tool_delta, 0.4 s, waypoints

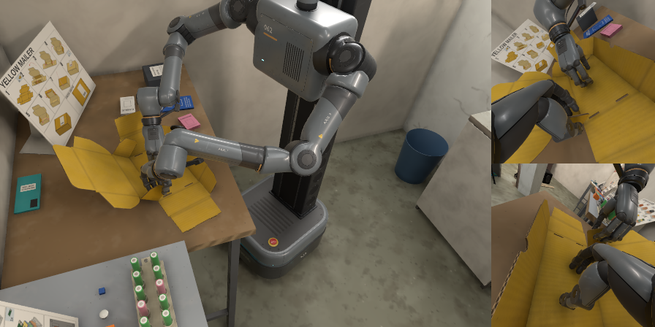R -244 924 877, 0 100 0, 19 0 -98, 52, tips 17 12 124, 27 81 125, 6 81 125, -13 41 66. L -218 874 724, -4 100 -4, 64 -1 -77, 21, tips 17 -27 123, 25 -65 124, 6 -64 125, -14 -62 121. Base. Camera 1743, 4 72 69, 100 -5 0

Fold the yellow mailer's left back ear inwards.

R501495524497502500485t500507501i500501500m500500501r500500500 L497499503500501499489t500495500i500507500m500508500r501510499 B500500500
